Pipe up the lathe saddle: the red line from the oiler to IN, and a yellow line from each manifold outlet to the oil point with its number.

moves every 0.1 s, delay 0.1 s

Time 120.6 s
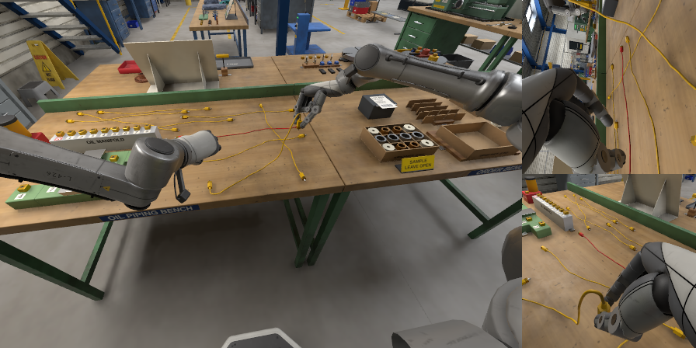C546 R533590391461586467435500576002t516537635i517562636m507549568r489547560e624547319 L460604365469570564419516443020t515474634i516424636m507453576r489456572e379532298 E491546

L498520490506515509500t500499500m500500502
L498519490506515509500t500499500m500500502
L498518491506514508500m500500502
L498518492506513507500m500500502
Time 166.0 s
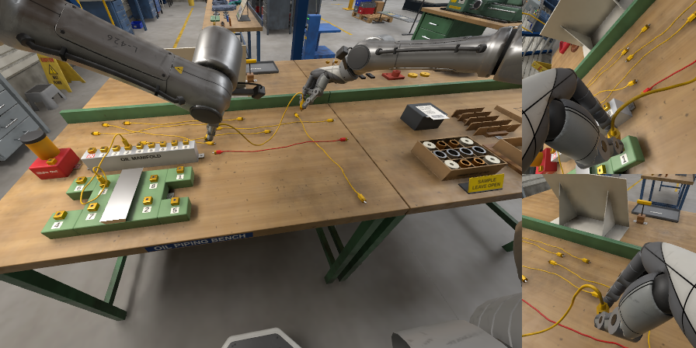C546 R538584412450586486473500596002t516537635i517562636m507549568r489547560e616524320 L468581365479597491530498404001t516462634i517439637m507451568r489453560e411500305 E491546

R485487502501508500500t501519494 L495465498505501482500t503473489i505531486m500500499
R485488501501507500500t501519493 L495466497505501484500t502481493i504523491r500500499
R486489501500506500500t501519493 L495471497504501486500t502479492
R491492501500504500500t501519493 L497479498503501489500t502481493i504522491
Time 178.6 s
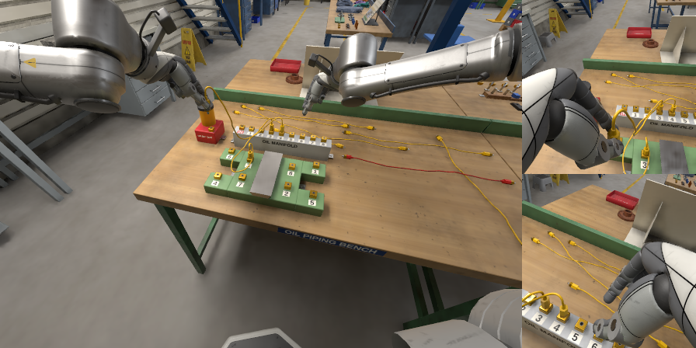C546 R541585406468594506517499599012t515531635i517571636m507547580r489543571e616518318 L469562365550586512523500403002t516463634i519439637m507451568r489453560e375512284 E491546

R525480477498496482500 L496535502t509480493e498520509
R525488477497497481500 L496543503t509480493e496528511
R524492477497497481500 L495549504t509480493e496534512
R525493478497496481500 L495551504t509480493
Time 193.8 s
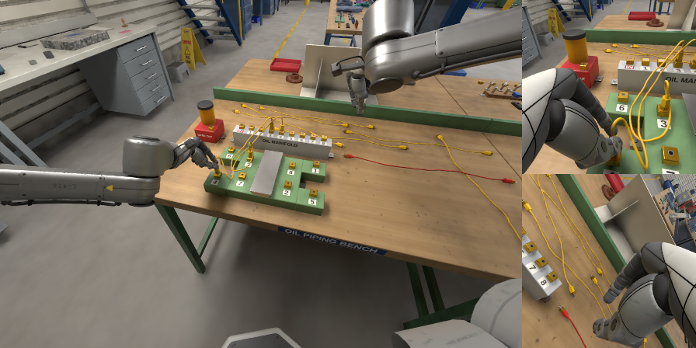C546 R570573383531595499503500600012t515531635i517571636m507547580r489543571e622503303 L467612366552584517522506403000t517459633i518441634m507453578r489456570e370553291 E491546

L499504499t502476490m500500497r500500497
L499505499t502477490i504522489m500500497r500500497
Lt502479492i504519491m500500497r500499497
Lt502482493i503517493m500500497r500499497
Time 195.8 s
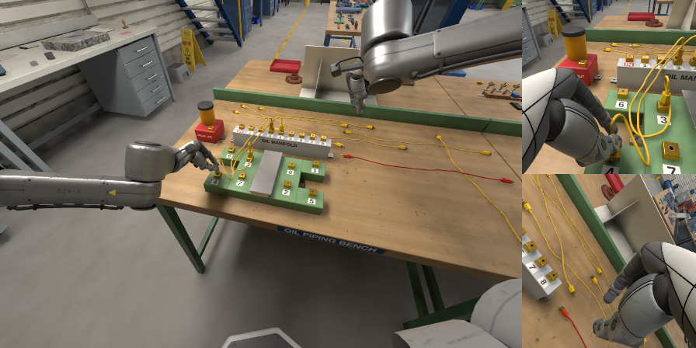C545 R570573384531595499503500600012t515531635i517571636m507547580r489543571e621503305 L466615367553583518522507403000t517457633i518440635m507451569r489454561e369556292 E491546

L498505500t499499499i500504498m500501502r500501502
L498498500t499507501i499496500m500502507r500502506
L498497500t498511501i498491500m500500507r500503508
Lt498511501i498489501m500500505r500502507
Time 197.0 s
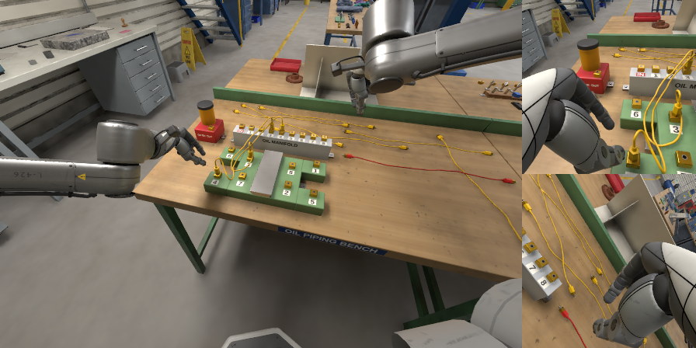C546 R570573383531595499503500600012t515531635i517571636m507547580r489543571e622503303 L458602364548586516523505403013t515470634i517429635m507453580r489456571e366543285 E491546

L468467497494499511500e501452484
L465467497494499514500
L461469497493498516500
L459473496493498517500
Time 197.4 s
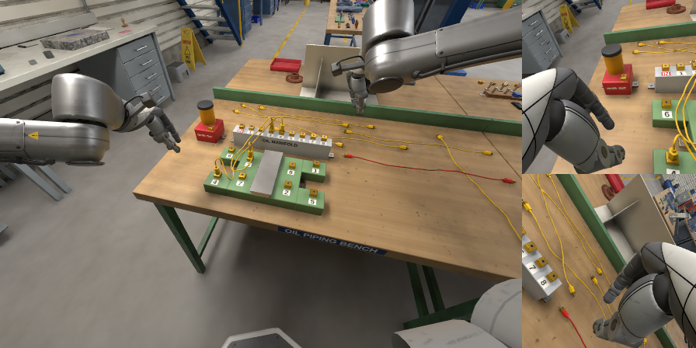C546 R570573383531595499503500600012t515531635i517571636m507547580r489543571e622503303 L442588363533594509524501403012t515470634i517429635m507453580r489456571e365523277 E491546

L458479496494498518500
L459484496494498518500e505480493
L459486497494498519500
L459487497495498519500
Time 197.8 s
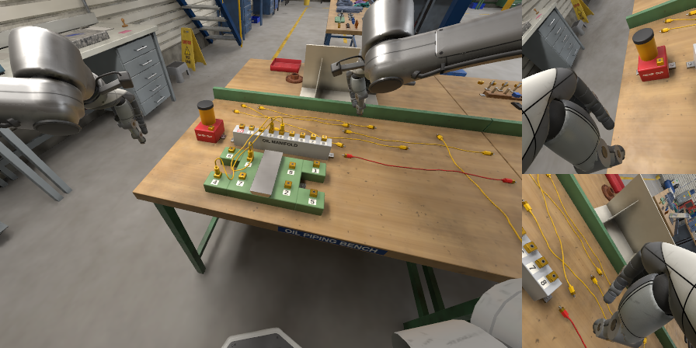C546 R570573383531595499503500600012t515531635i517571636m507547580r489543571e622503303 L423580361508600501528499404012t515470634i517429635m507453580r489456571e366512271 E491546

L459489496495498519500
L460489496495498518500
L466491497496499516500e504493501
L472493498497499513500
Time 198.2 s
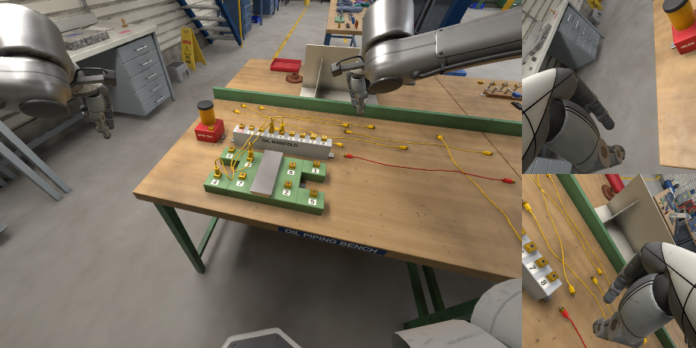C546 R570573383531595499503500600012t515531635i517571636m507547580r489543571e622503303 L405575359483598493530499405012t515470634i517429635m507453580r489456571e366509268 E491546

L481495498498499510500
L489497498499499506500
L495498499
L498499499
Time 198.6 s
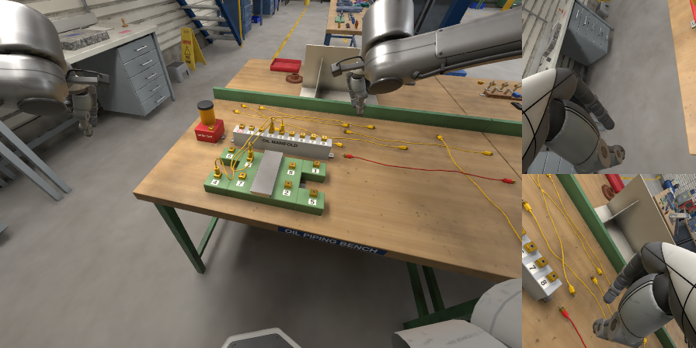C546 R570573383531595499503500600012t515531635i517571636m507547580r489543571e622503303 L397574359471595490531500405012t515470634i517429635m507453580r489456571e367507267 E491546

L499499499500500501500
hold
hold
B503494494
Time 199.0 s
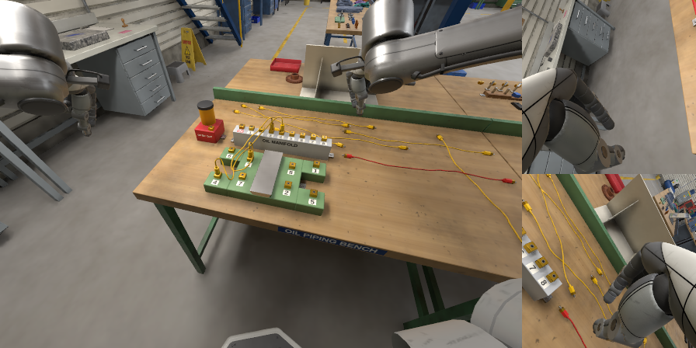C546 R570573383531595499503500600012t515531635i517571636m507547580r489543571e622503303 L397573359471595490531500405012t515470634i517429635m507453580r489456571e367507268 E491546

B507482484
B512469474
B516459465
B520450457
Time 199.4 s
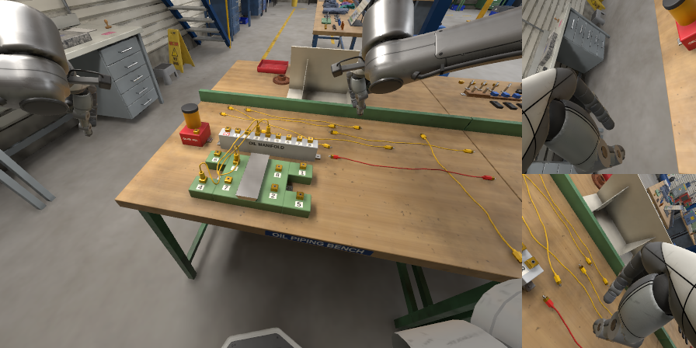C545 R571573384532595499503500600012t515531635i517571636m507547580r489543571e621503304 L398574359471595491531500405012t515470634i517429635m507453580r489456571e367507266 E491546

B521445452
B522443451
B521444451
B520447454
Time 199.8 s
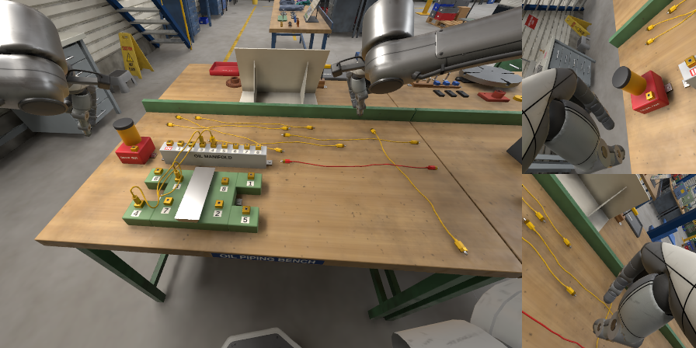C546 R570574383531595499503500600012t515531635i517571636m507547580r489543571e618503303 L397573359471595490531500405012t515470634i517429635m507453580r489456571e363507263 E491546

B517454460
B514464468
B510475478
B505488489
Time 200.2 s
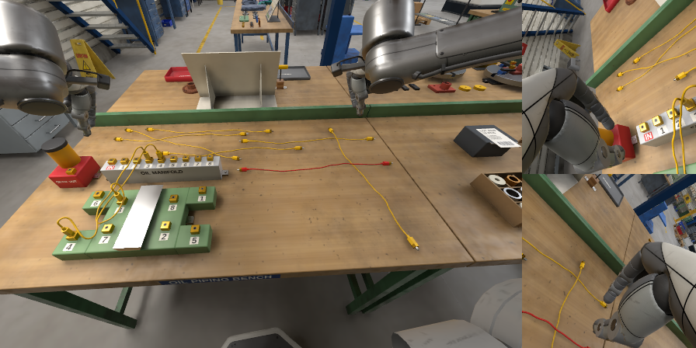C546 R569574383531595499503500600012t515531635i517571636m507547580r489543571e619503302 L397573358470595490531500405012t515470634i517429635m507453580r489456571e363507264 E491546

hold
hold
hold
hold
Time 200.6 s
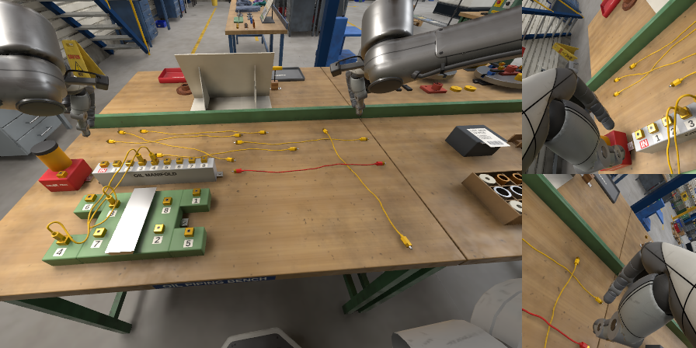C546 R570573383531595499503500600012t515531635i517571636m507547580r489543571e623503304 L397574359471595490532500405012t515470634i517429635m507453580r489456571e368507268 E491546

hold
hold
L500499498
hold
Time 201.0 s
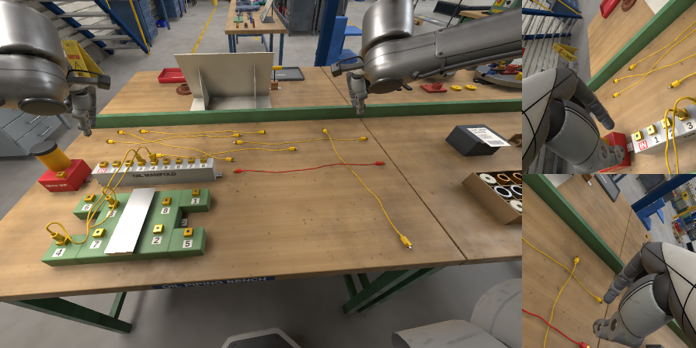C546 R570574383531595499503500600012t515531635i517571636m507547580r489543571e622503303 L397573359470595490531500405012t515470634i517429635m507453580r489456571e367507267 E491546

hold
R495502502500500498500 Lt500501500i500499500
R490506506500499495500t500497500i500502500 Lt500502500i500497500
R481511511500499492500 L501500500
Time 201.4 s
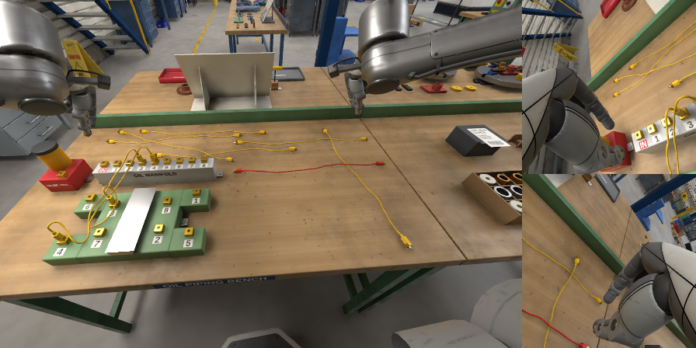C546 R568574384533594499503500600012t515531635i517571636m507547580r489543571e621503304 L397573359470595490531500405013t515470634i517429635m507453580r489456571e367507268 E491546

R473516515500498489500
R465520520501498485500 L501499499t500501500
R460523523501497482500e434505544 L502499499
R459524523501497482500e430509541 L502499499500501500500
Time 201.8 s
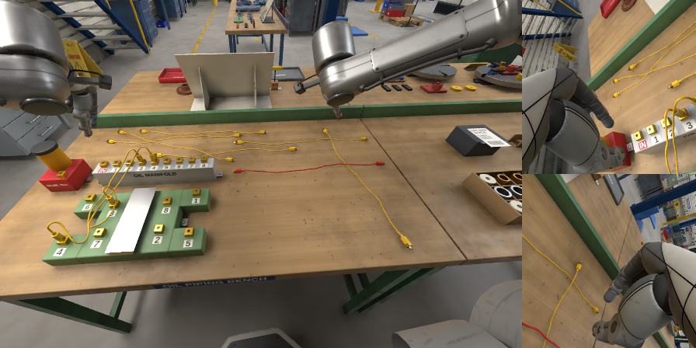C546 R557582392550586500501500600016t515528635i517573636m507547580r489543571e605503318 L398573359470595490531500405016t515472634i517427635m507453580r489456571e367507268 E491546

R460523522501497483500e432516535 L502499499
R460524522501497483500e431523531 L502499499
R460525523501497483500e429529526 L503499499
R463526522501497483500
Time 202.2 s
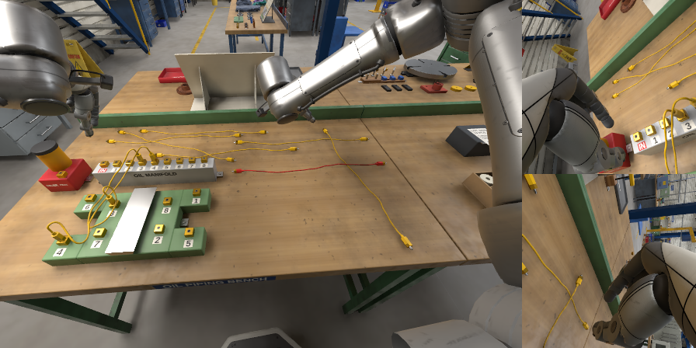C546 R540592402571570502497500600016t515528635i517573636m507547580r489543571e576509333 L398574359470595491531500405016t515472634i517427635m507453580r489456571e368507268 E491546

R469528520501497485500 L502499499
R479532516501497488500 L503499499
R489536511501498491500
R500536506e489540508
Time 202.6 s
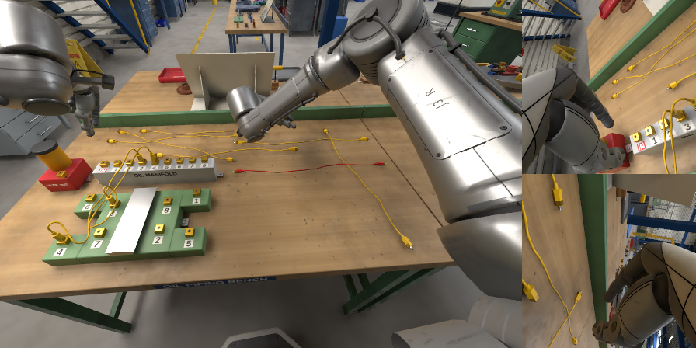C546 R529604411584554505494501600016t515528635i517573636m507547580r489543571e552523340 L399574359471595491531500405016t515472634i517427635m507452580r489456571e368507268 E491546

R507532502501499499500e503535507
R510524501
R507516500
R504508499
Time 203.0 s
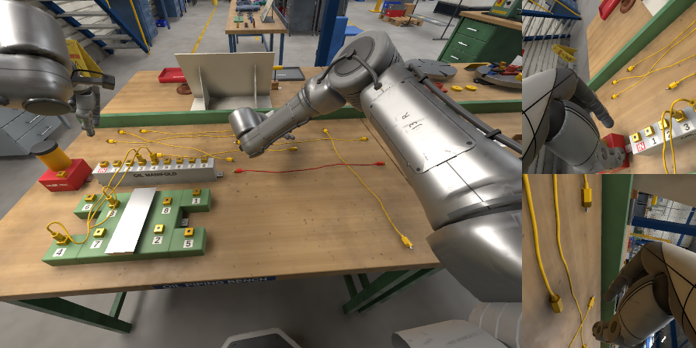C546 R530617412585552506493500600016t515528635i517573636m507547580r489543571e549537342 L399574359470595491531500405016t515472634i517427635m507453580r489456571e368507268 E491546

hold
hold
hold
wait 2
L502499500
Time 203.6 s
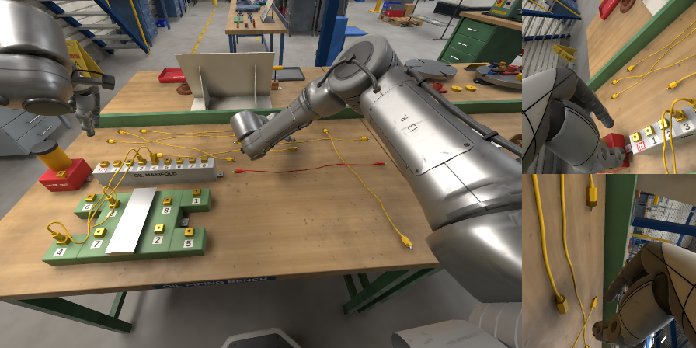C546 R531618412585552506493500600016t515528635i517573636m507547580r489543571e550538342 L399574359470595491531500405016t515472634i517427635m507453580r489456571e368507268 E491546

R503499499 L504499500
R503499500
hold
hold
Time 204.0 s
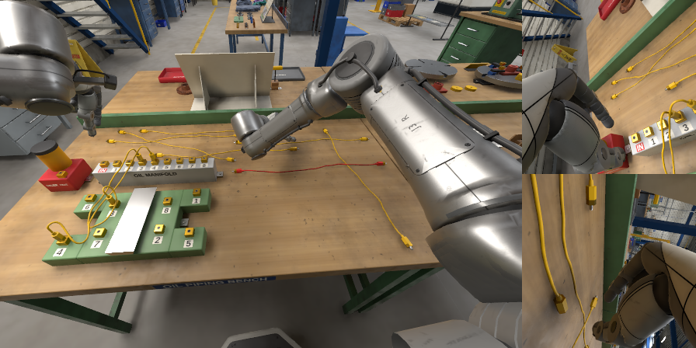C546 R531618412585552506493500600016t515528635i517573636m507547580r489543571e550538342 L400574359470595490531500405016t515472634i517427635m507452580r489456571e369507269 E491546

hold
R503511498t500503500i499499500
R506523498t501508498i500493498m500500499r500500499
R507531498t500502500i499498500m500499500r501500500
R506532498e502534502
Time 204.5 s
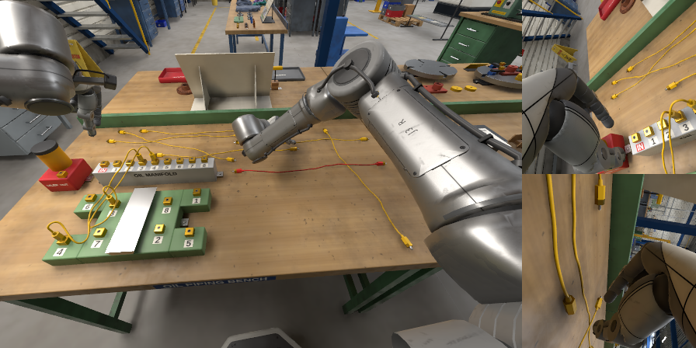C546 R532623412585552506493500600012t515531634i516571635m507547580r489544571e551542343 L400574359471595491531500405016t515472634i517427635m507452580r489456571e369507269 E491546

R504525498i500502501m500500501e502530502
R502515499
R501506499r499500500 L501498498
hold
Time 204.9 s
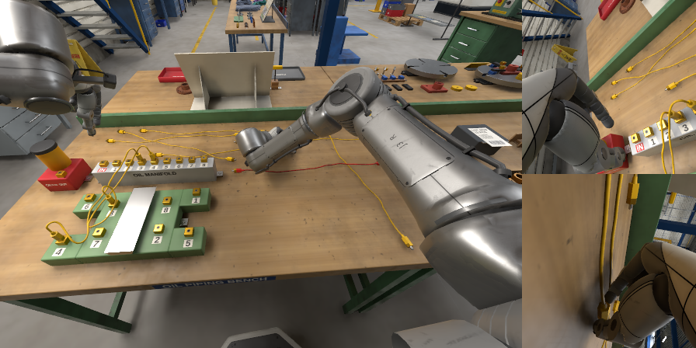C546 R533633412586551506493500600012t515530635i516571636m507547580r490543571e551551343 L400573359470595491531500405016t515472634i517427635m507453580r489456571e368507269 E491546

hold
R501502499
Rt500503500i500497500
Rt501506500i501494500
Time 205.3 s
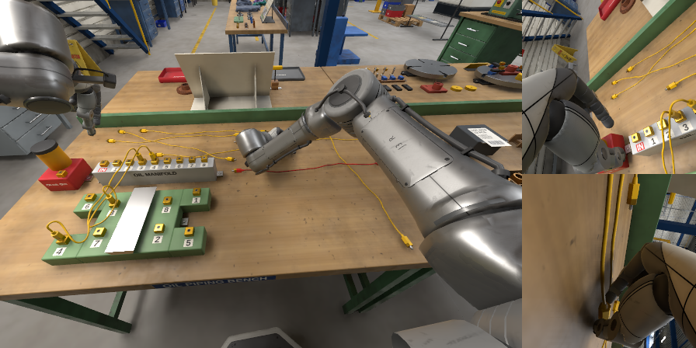C546 R533634412586551506493500600012t515530635i516571636m507547580r489543571e551552344 L400573359470595491531500405016t515472634i517427635m507453580r489456571e369507269 E491546

hold
Rt501508499i501492499
Rt501509499i501491499
Ri501492499
